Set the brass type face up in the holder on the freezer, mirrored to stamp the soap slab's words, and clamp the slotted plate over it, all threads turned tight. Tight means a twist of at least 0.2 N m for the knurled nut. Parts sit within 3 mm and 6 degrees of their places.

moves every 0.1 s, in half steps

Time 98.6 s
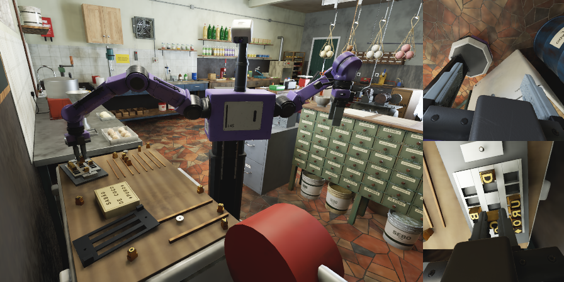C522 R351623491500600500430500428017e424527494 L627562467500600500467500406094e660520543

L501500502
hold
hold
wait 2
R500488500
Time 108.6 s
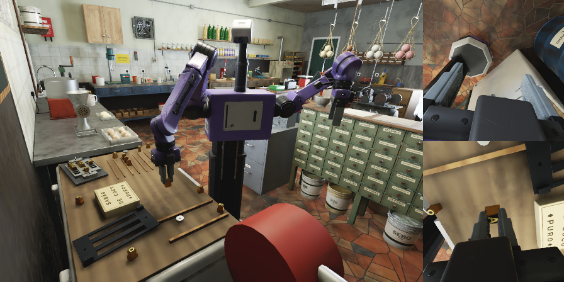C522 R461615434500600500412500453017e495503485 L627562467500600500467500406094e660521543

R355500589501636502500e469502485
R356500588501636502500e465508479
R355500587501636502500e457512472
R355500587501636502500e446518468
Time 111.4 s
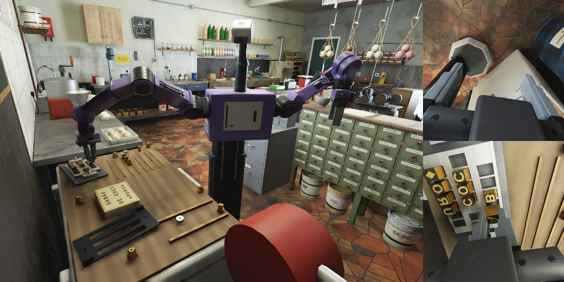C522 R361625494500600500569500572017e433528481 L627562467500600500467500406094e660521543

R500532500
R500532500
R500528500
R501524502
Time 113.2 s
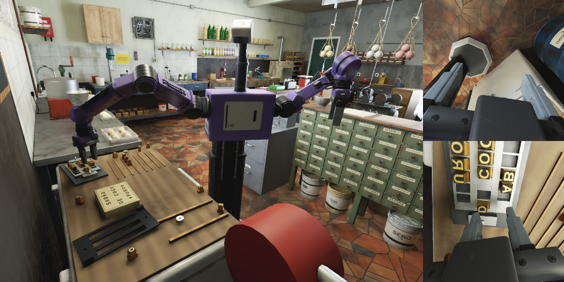C522 R364622485500600500547500588040e437526478 L627561467500600499467500406094e660520543

R538490370500370500500
R536498374500366500500
R534500378500366500500
R534500381500366500500
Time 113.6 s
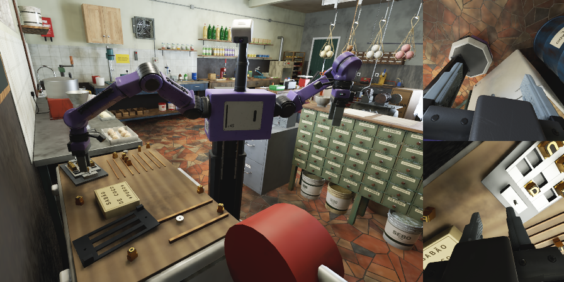C522 R370621462500600500466500594040e442524475 L627562467500600500467500406094e661520543

R536498377500366500500e511506487
R536500374500368500500e508512484
R538506373500376500500e506522481
R537512378500388500500e499530478
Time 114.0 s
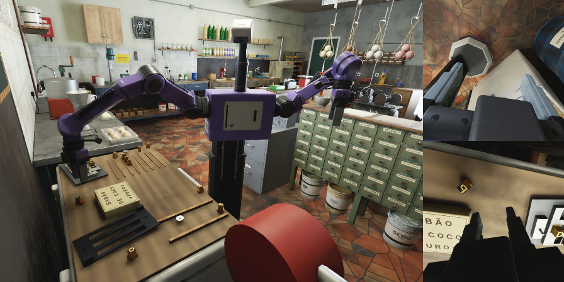C522 R376621441499600501412499547040e443526473 L627562467500600500467500406094e661520543

R529522401499414498500e496534481
R521530430499440498500
R512534462499468498500
R504532485
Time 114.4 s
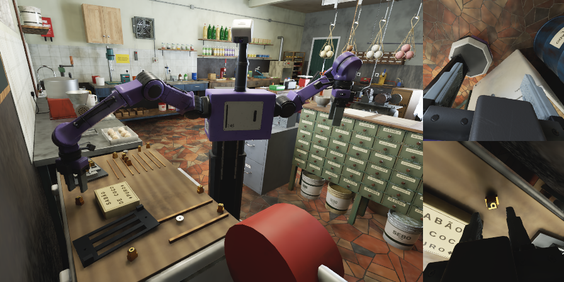C522 R380626430500600501401500515040e442532470 L627562467500600500467500406094e661520543

R501522494498496501500
hold
hold
hold
hold
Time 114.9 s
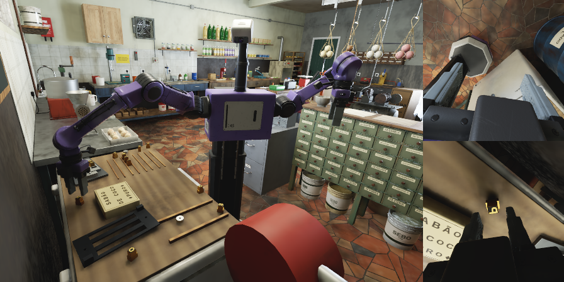C522 R380628429500600500401500514040e442533469 L627562467500600500467500406094e661520543

R500508503500500500494
R500518503500500500488
R501528504
R501532502
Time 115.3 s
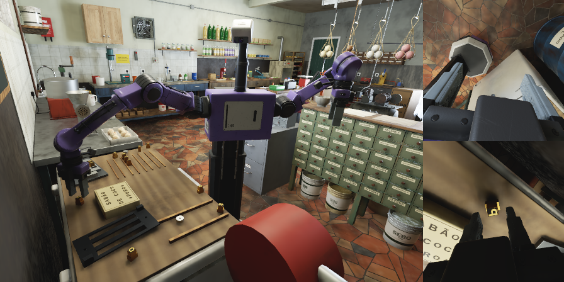C522 R380631430500600500401500514040e442534469 L627562467500600500467500406094e661520543

R500530500
R500524500
R500516500
hold
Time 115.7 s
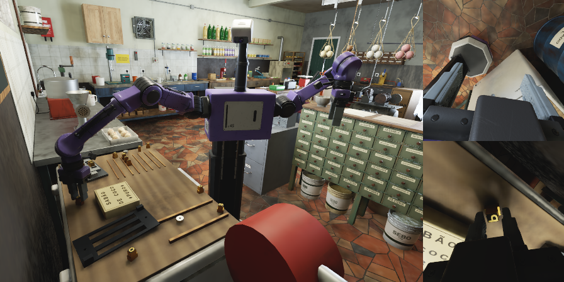C522 R380635430500600500401500514028e441536469 L627562467500600500467500406094e661520543

hold
hold
R500500500500500500472
hold
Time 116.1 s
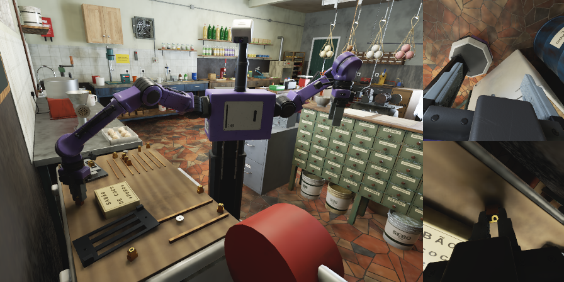C522 R380635430500600500401500514017e441537468 L627562467500600500467500406094e661520543

hold
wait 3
R500480500
R500456503500502500500
R494420509500516500500
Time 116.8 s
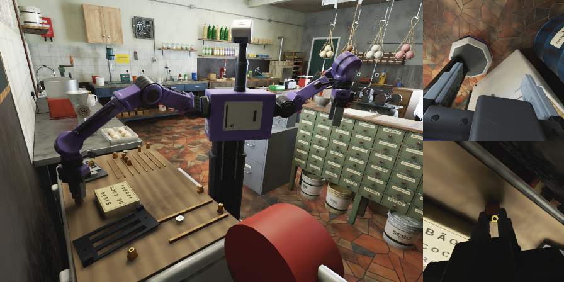C522 R380633430500600500401500514017e441535469 L627562467500600500467500406094e661520543

R487400522500536500500
R471404549500568500500
R456426575500594500500e503466520
R443454591500614500500e493482518
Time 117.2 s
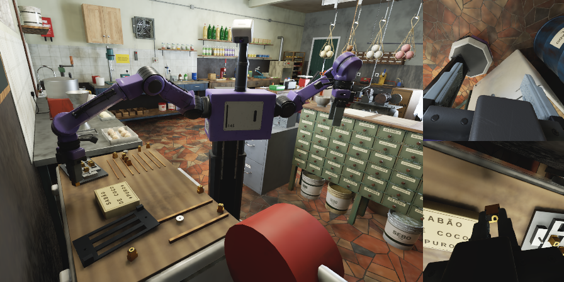C522 R375617438499600500414500550017e443527473 L628562467500600500467500406094e660520543

R441476595502622499500e486496515
R443488591500624500500e479504513
R445494590500624500500e478510511
R446496589500624500500
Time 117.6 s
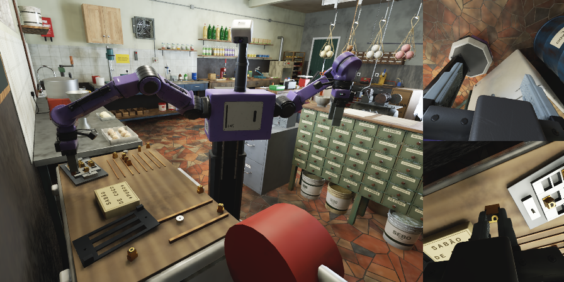C522 R366615453500600500466500594017e440527475 L627562467500600500467500406094e660521543

R446498589500624500500
R443500591500624500500
R441504595500622500500
R440510594500612500500
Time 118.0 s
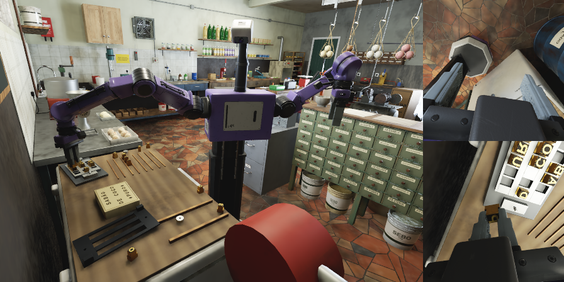C522 R356615468500600500534500594017e435530478 L627562467500600500467500406094e660521543

R445518587501596502500
R460526567501570502500
R475532543501546502500e478528507
R489534518e487524499
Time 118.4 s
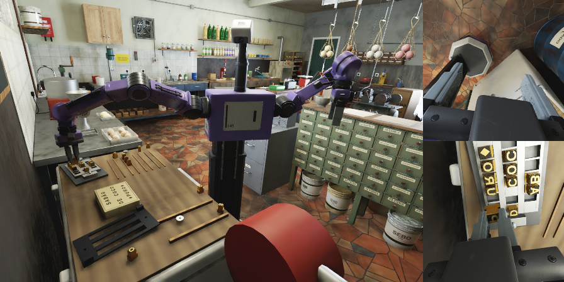C522 R350620478500600500568500574017e428534482 L627561467500600500467500406094e660521543

R496530508e492520496
R500520500
hold
hold
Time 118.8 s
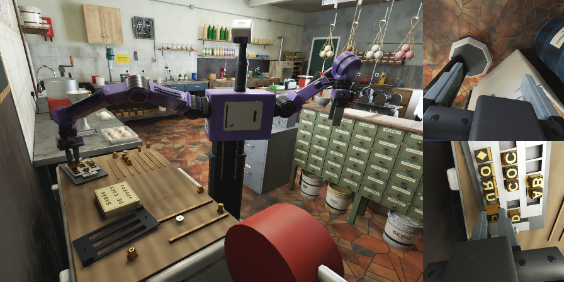C522 R349623478500600500569500572017e427537481 L627562467500600500467500406094e660521543

hold
R501508502500502500500
R501518502
R501528502
R500532500
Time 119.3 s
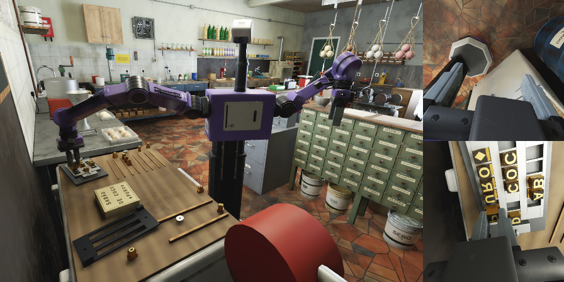C522 R350625479500600500570500572017e427538481 L627562467500600500467500406094e660521543

R500530500
R500528500
R500522500
R500518500
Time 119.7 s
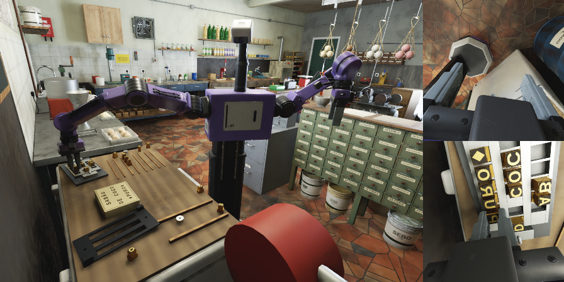C522 R350630478500600500570500572017e426540481 L627562467500600500467500406094e660520543

R500512500
R500508500500500500510
hold
hold
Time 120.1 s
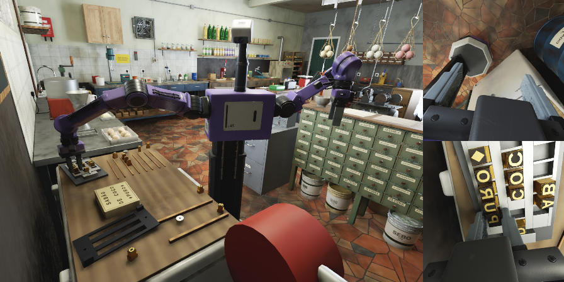C522 R349632478500600500570500572027e425541481 L627562467500600500467500406094e660520543

hold
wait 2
R501478502
R502456506
R514440529500496500500
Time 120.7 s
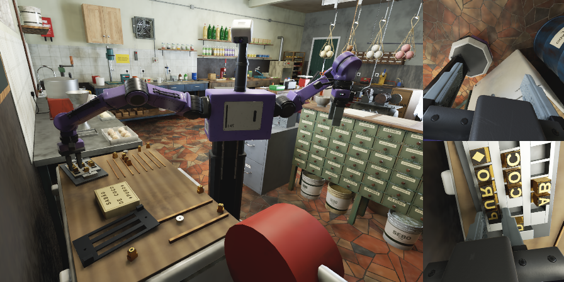C522 R349628479500600500570500572027e426540481 L627562467500600500467500406094e660520543

R529438563500490500513
R546454600500484500500
R557472625500480500500e529442509
R563488640500476500500e522452513
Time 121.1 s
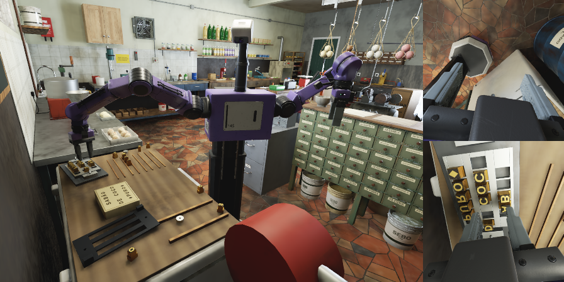C522 R357621494500600500563501578040e431530482 L627562467500600500467500406094e660520543

R565496643502474499500
R565500643502474499500
R566504640502474499500
R562510631502478499500
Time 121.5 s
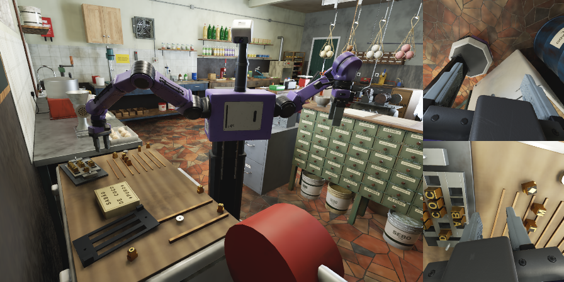C522 R367621517500600500551501586040e432523486 L627562467500600500467500406094e660521543

R554516614502482499500
R539524583502488499500
R525532554
R513532528500496500500
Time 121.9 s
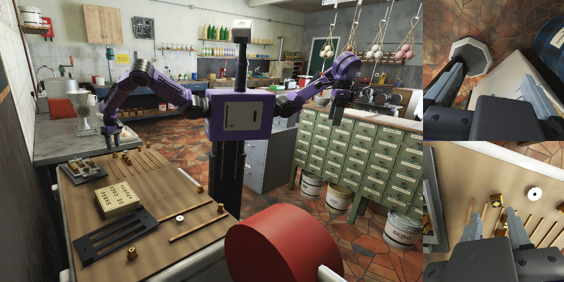C522 R373625531500600500545500589040e430522491 L627562467500600500467500406094e660521543

R504530512e486516501
R501520504e490512497
hold
R500504500
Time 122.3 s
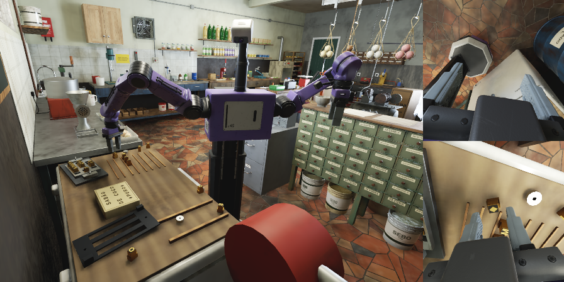C522 R373628532500600500545500590040e428524491 L627562467500600500467500406094e661520543

hold
hold
R501510502500500500494
R501518502500500500488
R500528500
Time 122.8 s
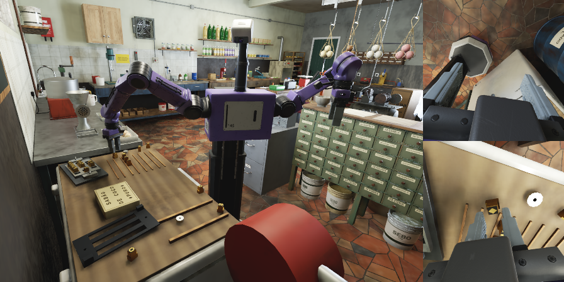C522 R374630532500600500545500589028e428524492 L627562467500600500467500406094e661520543

R500532500
R500530500
R500524500
R500516500
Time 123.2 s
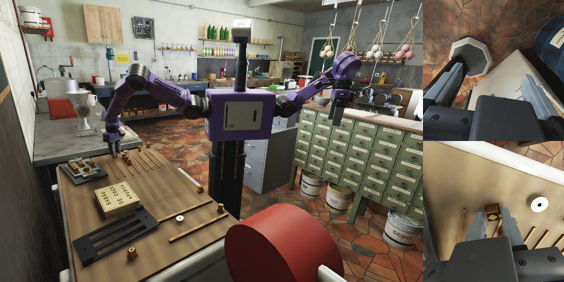C522 R374635532500600500545500590028e426526493 L627562467500600500467500406094e661520543

hold
R500504500
hold
R500500500500500500472
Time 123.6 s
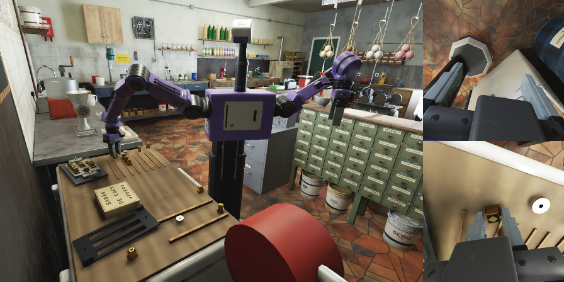C522 R373635532500600500545500590028e425527493 L627562467500600500467500406094e661520543

hold
hold
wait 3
R500476500
R500448497
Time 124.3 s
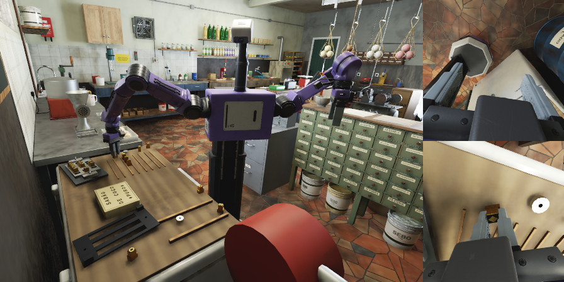C522 R373634532500600500545500590017e425527493 L627562467500600500467500406094e661520543

R494412482500504500500
R486392461500508500500
R471402420502514499500
R457428380502518499500e539492459
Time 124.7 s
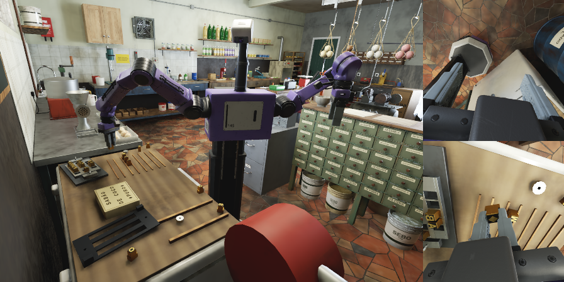C522 R371618524500600500549500587017e432520489 L628562467500600500467499406094e661520543

R445462351502522499500e524514455
R441484339500526500500e512526459
R439494336498526501500e500534466
R443500338498526501500e491540472
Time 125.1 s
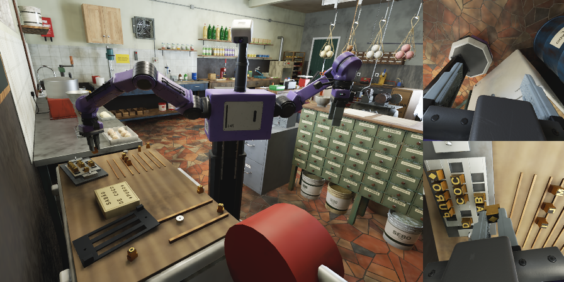C522 R361615499500600501560499580017e436523482 L627562467500600500467500406094e660521543

R446506349498524501500e482546479
R451516362497520500500e477552485
R463528398497514500500
R476536433
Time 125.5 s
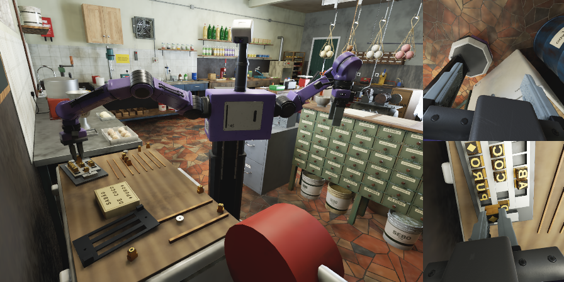C522 R354618478501600501568499573017e432531479 L627562467500600500467500406094e661521543

R486538468498504501500
R493534488
R499522498
hold
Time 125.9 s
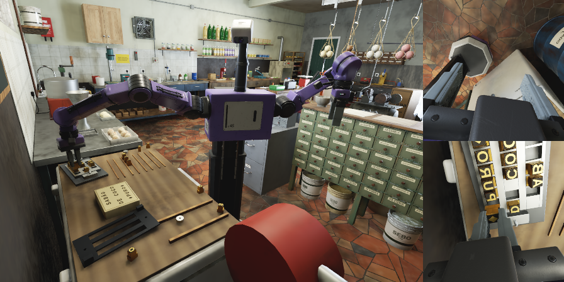C522 R353623475500600500569499572017e430536479 L627562467500600500467500406094e660521543

hold
hold
hold
R503508500
R503518500
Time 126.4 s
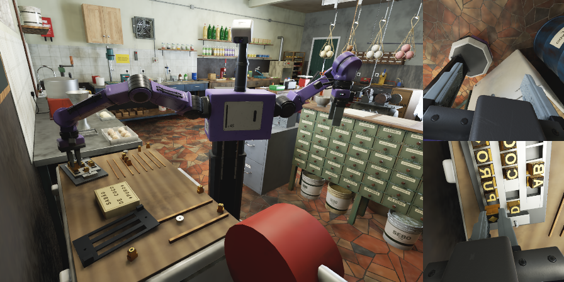C522 R353624475500600500569500572017e430536479 L627562467500600500467500406094e660520543

R503528500
R500532500
R500532500
R500528500
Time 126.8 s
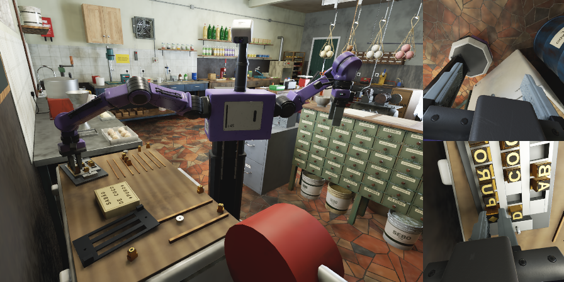C522 R353629475500600500569499572017e429538478 L627562467500600500467500406094e660520543

R500522500
R500518500
R500512500
R500508500500500500510
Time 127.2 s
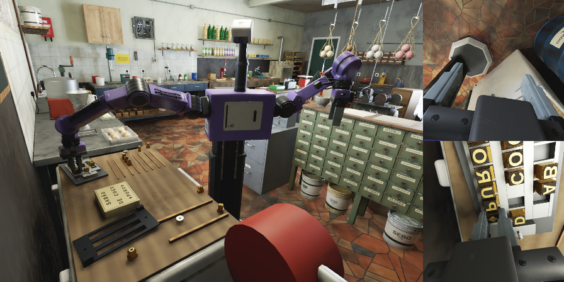C522 R353632475500600500569500572018e428540478 L627562467500600500467500406094e660520543

hold
hold
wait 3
R501478502
R507454500
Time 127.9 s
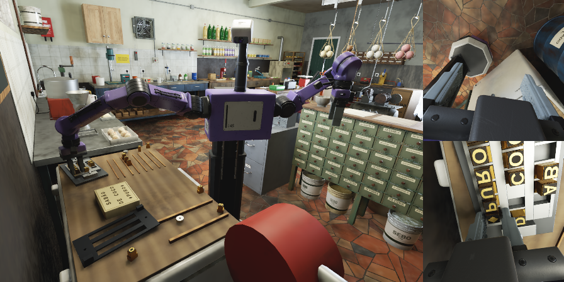C522 R353632475500600500569499572027e428540479 L627562467500600500467500406094e660520543

R536438488498490501500
R574436475500480500500e572436467
R612454463500468500500
R639472452500460500500
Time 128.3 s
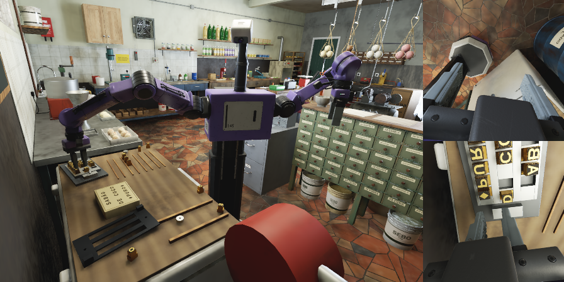C522 R362622472500600500563500578027e438530475 L627561467500600500467500406094e660520543

R652490450500454500500
R658498448502448499513
R658500448502444499500e622448480
R658500448502440499500e622454490
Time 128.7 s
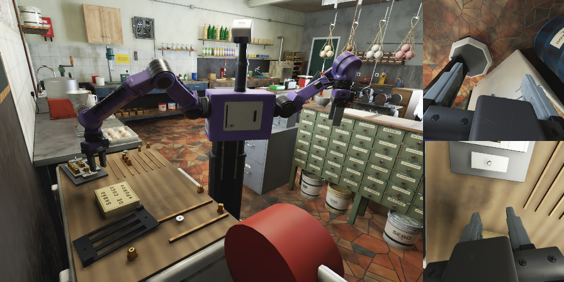C522 R386621464499600500540501592040e457520470 L627562467500600500467500406094e660520543

R658500448502436499500e619458499
R661500449502434499500e616462509
R661500449502430499500e612466517
R661502449500428497500e609470524
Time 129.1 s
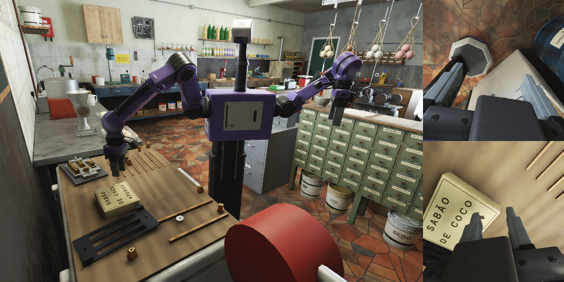C522 R412621455499600500505500600040e476513471 L627562467500600500467500406094e660520543

R658502448500426497500e604476530
R658502448500426497500e599480534
R658500448502426499500e597484538
R658500448502428499500e579482544
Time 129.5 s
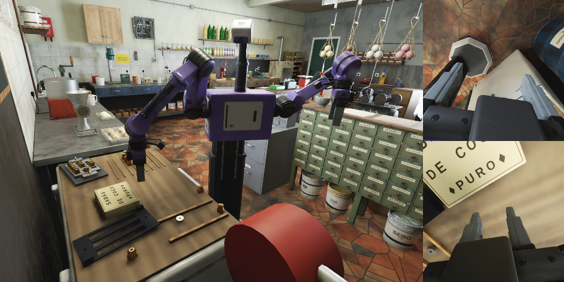C522 R437621447499600500465500594040e493510476 L627562467500600500467500406094e660520543

R659502450502428499500e557478547
R658502448500430497500e526470548
R660502447500430497500e509472543
R659500445499434498500e506480532
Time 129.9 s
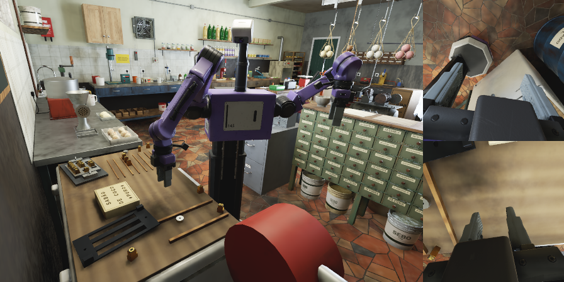C522 R463621439499600501432499573040e501506483 L627562467500600500467500406094e660520543

R660500444499436498500e508488521
R660498444499440498500e504496509
R663500445500444497500e502502496
R660502447500448497500e501510487
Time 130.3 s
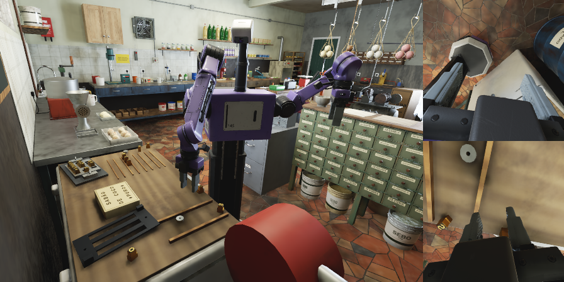C522 R488621430499600500411499546040e503505486 L627562467500600500467500406094e660520543

R649508450500454497500e502518476
R631514456499462498500e502524469
R601522465499474498500e498526464
R569530476499482498500
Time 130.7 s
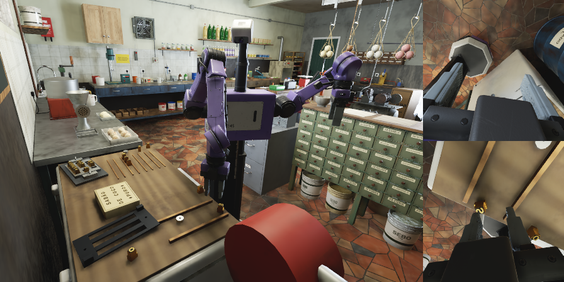C522 R510623423499600500403499524040e503508481 L627562467500600500467500406094e660520543

R538532487
R516530495
R504522499
hold
